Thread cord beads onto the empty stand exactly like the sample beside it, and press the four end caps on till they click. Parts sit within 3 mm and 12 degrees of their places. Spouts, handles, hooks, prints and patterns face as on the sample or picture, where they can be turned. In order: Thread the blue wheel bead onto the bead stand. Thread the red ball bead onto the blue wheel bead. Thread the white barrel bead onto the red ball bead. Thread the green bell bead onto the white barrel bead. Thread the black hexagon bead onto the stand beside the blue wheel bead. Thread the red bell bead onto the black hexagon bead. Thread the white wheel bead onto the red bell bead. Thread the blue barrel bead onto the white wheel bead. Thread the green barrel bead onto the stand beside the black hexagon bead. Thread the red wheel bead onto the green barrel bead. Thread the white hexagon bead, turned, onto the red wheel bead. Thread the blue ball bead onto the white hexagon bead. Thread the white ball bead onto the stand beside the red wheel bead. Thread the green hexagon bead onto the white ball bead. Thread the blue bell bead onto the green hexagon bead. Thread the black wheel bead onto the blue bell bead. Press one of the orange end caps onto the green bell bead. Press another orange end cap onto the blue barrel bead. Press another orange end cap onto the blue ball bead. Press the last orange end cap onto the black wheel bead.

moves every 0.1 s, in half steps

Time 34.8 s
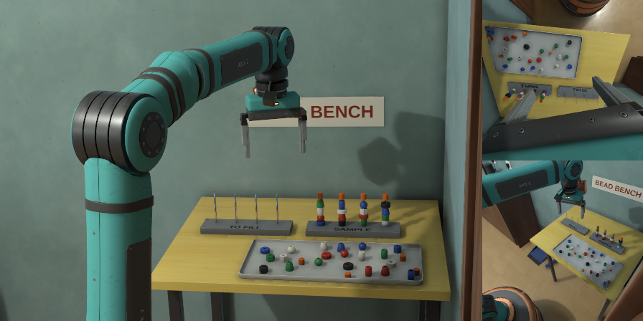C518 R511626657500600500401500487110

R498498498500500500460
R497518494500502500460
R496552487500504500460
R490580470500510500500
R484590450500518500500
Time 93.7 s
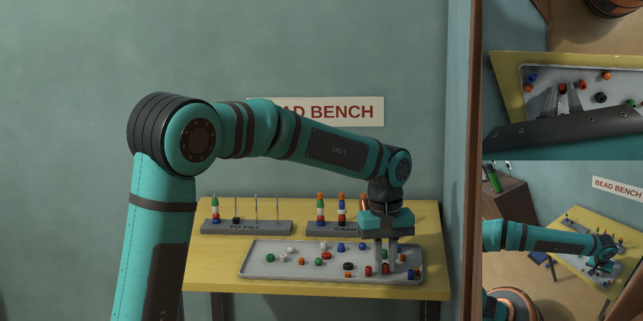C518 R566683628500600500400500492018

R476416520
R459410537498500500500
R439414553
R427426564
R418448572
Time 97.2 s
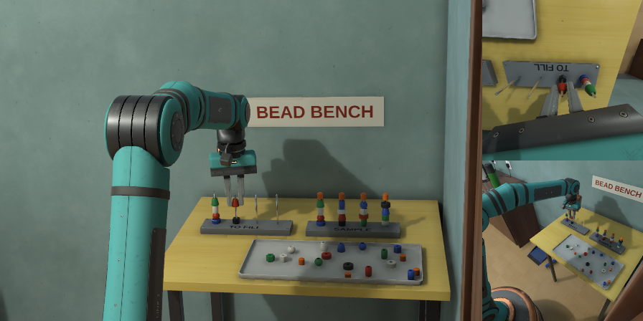C518 R487673702500600500400500492018

R498544498
R498534498
R498522498
R500510498
hold
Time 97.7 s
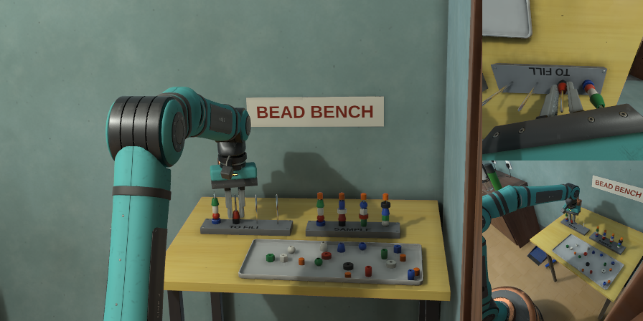C518 R487680702500600500400500492018

hold
hold
R498498498500500500511
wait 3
R498496500
R498490500
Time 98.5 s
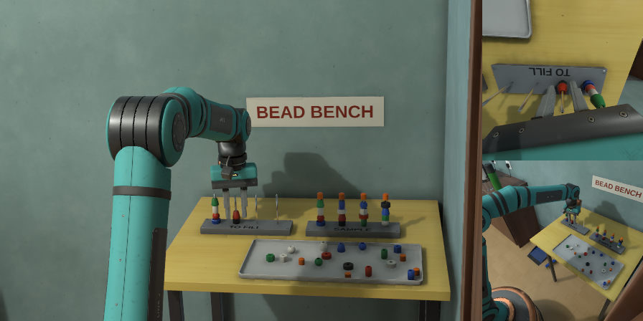C518 R487680702500600500400500492029

R498480498
R498458498
R500434496
R504414494
R513406487
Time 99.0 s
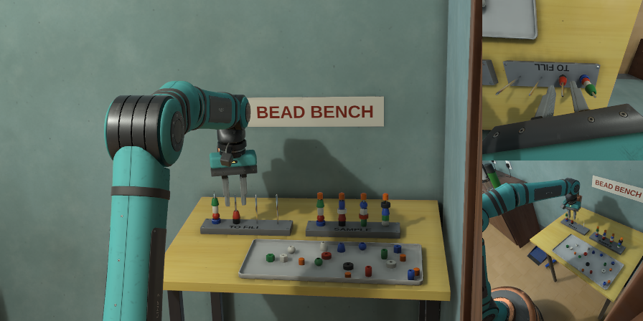C518 R487672702500600500400500492029

R535416471500502500500
R556434452500504500500
R579462436500504500500
R591480426500504500503
R597492422500504500500
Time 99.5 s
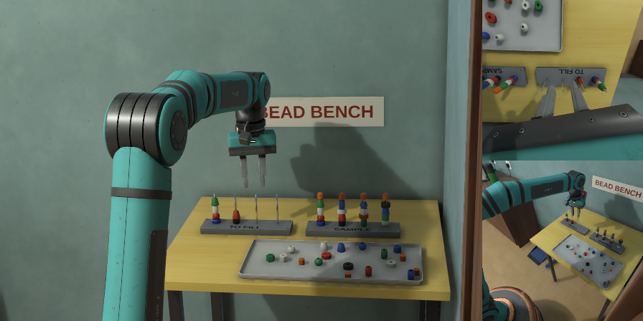C518 R501657691500600500400500494031

R597496422500504500500
R596498421500504498500
R598498422500504498500
R599498422500506498500
R599496421
